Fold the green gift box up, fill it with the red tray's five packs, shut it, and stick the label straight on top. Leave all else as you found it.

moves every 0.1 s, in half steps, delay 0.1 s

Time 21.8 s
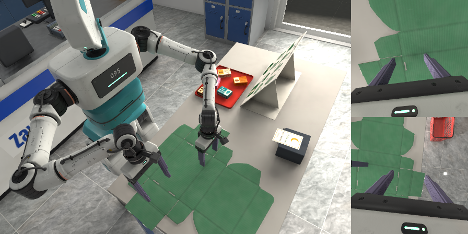C549 R459709347519597487436502423090e376655333 L510753404498600498436498423090e514674479

R526606489512500510500 L579498530496500502500
R526608491512500510500 L549498519
R526608491512500510500 L518500507
R526606489512500510500
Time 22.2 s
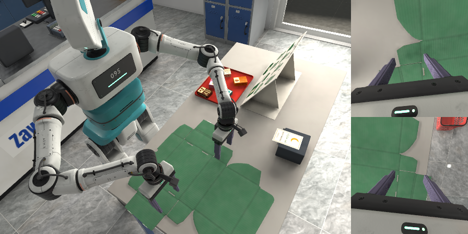C549 R466736344509600498436504423090e387666337 L526752410497600496436495423090e516672485

R524600489510500508500 L500500500500500500500
R516562494506500504500
R506520498
hold
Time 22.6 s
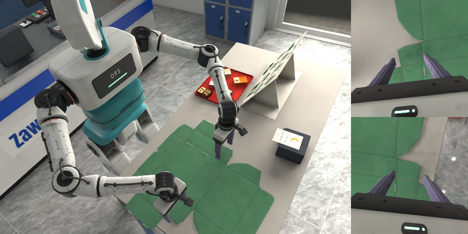C549 R470753343503600504436505424090e394673341 L526752410497600496436495423090e516672485

hold
R502516502 L500518498
R502532502 L498534498
R500534502 L498534500
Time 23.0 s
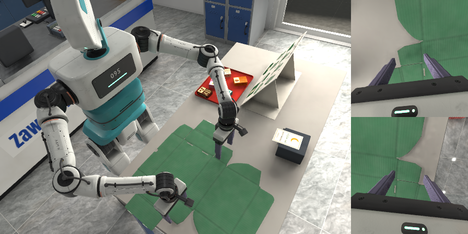C549 R470755343503600504436505424090e394674341 L526755410497600496436495423090e516674485

R502524502 L498524498
R510512510e512502506 L492512490
R515504518e518496507 L485506482
R513504518 L486504486
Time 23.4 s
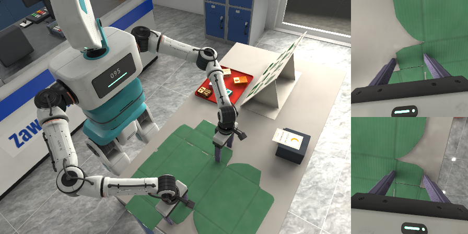C549 R471759344503600503435505424091e396675343 L525759408497600497436496423090e514675482

R508502510 L490502490
R508494510 L490492490
R508482510 L490482490
R510472512 L488472488
